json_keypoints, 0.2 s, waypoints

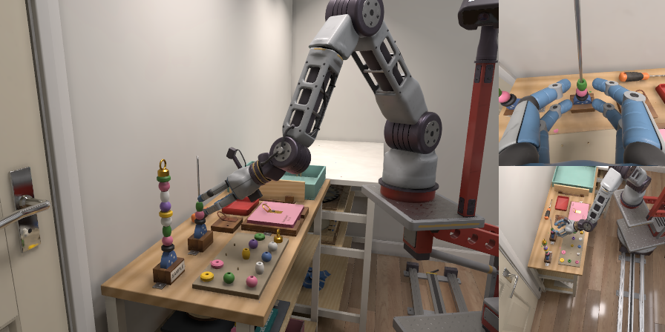R 904 148 913, 75 -38 -54, -46 -89 0, 32, tips 18 -24 147, 18 24 147, -18 24 146, -18 -24 146. Base. Camera 899 1130 1243, -9 -97 -24, -100 10 -1
{"arm": {"points": [814.5, 193.7, 977.8, 916.2, 170.8, 913.0, 892.6, 124.9, 912.8], "thumb": [18.4, -23.8, 146.6], "index": [18.4, 23.7, 146.5], "middle": [-18.4, 23.9, 146.5], "ring": [-18.4, -24.0, 146.3]}, "base": [0.0, 0.0, 0.000]}

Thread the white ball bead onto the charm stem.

{"arm": {"points": [775.6, 213.5, 969.8, 876.8, 187.7, 905.0, 850.8, 141.3, 904.8], "thumb": [18.4, -24.7, 146.6], "index": [18.4, 24.0, 146.2], "middle": [-18.4, 24.8, 146.3], "ring": [-18.4, -23.2, 146.4]}, "base": [0.1, 0.1, 0.000]}
